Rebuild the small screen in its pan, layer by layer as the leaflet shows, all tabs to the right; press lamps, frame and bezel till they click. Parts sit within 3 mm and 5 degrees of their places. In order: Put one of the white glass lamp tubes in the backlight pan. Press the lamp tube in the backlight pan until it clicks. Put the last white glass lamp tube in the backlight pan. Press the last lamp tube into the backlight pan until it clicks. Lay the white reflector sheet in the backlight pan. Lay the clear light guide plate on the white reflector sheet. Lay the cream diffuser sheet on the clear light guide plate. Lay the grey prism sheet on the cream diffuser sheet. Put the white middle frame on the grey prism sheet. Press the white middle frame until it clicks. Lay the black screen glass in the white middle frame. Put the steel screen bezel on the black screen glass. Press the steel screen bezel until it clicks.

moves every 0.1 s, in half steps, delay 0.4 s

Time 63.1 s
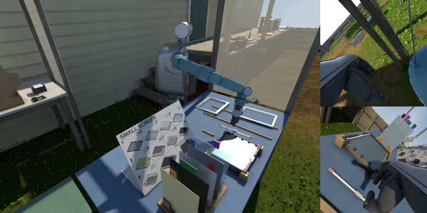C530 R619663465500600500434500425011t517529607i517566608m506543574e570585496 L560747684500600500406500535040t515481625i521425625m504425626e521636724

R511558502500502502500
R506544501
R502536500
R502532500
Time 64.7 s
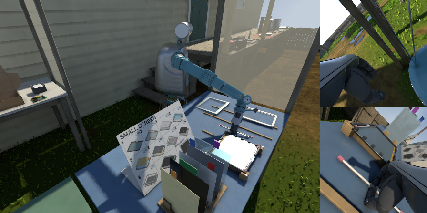C530 R621678465500600500433500426002t517534606i518558607m506543574e577594502 L560748684500600500406500535040t515481625i521425625m504425626e521636724

Rt500501499i500498499m500500499
Rt501503497i501497497m500500497
Rt501505497i501496497
R502496502m500500497
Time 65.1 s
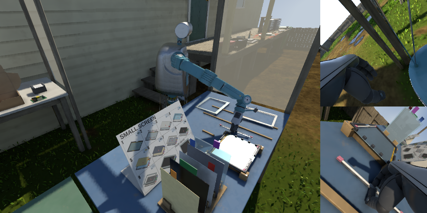C530 R621677465500600500433500426000t517535607i519556608m507543574e577594502 L560748684500600500406500535040t515481625i521425625m504425626e521636724

R500488500t501505498i501495498m500500497
R500478500m500500497
R500470500m500500497
R499460496500498500500t500505498m500500497
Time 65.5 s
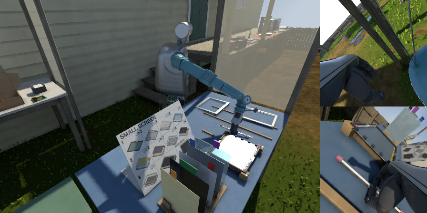C530 R621678465499600500433500426000t518535605i519555607m507543571e577594502 L560748684500600500406500535040t515481625i521425625m504425626e521636724

R501446492500492500500
R502442487500482500500m500500497e474460480
R502448479500470498500
R503456473500464498500
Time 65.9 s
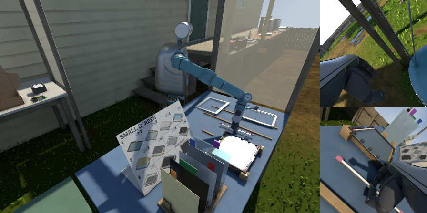C530 R621671465500600500434500425000t518535606i519555607m507543567e575591499 L560748684500600500406500535040t515481625i521425625m504425626e521636724

R503458473500462500500m500501498
R505458473500462500500
R505456473502460498500
R503456471502460498500
